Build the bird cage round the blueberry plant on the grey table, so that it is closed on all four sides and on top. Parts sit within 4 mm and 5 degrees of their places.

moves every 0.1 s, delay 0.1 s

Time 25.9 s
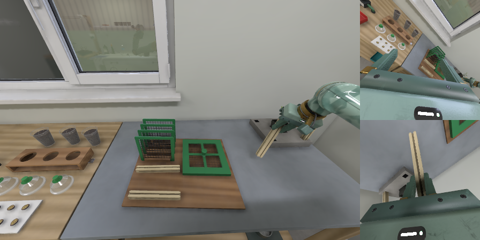C535 R604588358492588547408475531021e631562267 L398528249495550587586457529110e372563180 E481535

R526491523512490489500
R526491523512490489500
R525492523512490490500
R524495522512490490500
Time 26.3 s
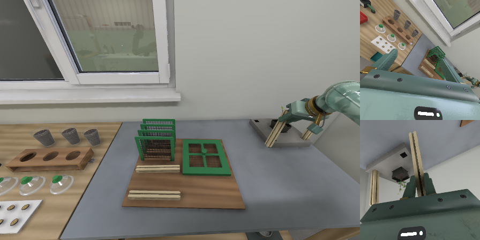C535 R616584368497580561402487512021e630565268 L398528249495550587586457529110e372563180 E481535

R520500518510491492500
R514504513507493494500
R507503507504497496500
hold
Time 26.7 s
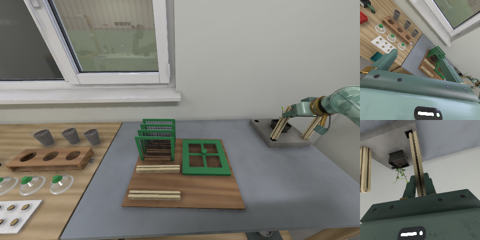C535 R624583375497571570400497498021e629568268 L398528249495550587586457529110e372563180 E481535

R499499499501500500500
hold
hold
R502506500
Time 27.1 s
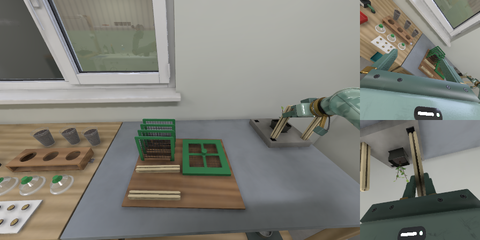C535 R625584376498569572400500497021e629569268 L398528249495550587586457529110e372563180 E481535

R503512501499501500500
R502513501
R501512500500500499500
R500512499
